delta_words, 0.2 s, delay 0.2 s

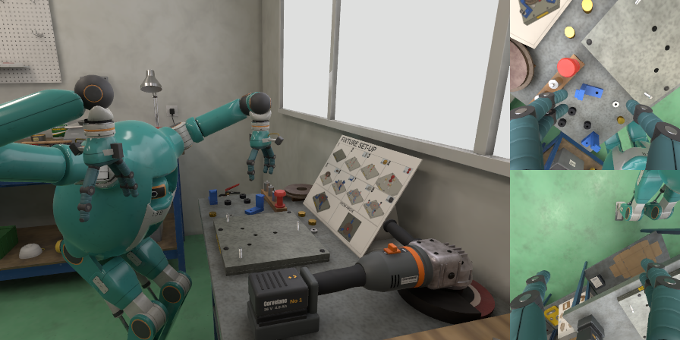R -326 249 667, 0 100 0, 26 0 97, 126, tips 0 -75 146, 12 74 147, -12 74 147. L 16 297 1065, 0 100 -1, -56 -1 -83, 84, tips 0 54 146, 12 -47 147, -12 -47 147. Base. Camera 455, 0 26 97, 100 1 0

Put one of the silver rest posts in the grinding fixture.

R right 0 tipaway 0 L right 49 down 53 away 73 cw 11 close 30t500487500i500518500m500518500 B500500500
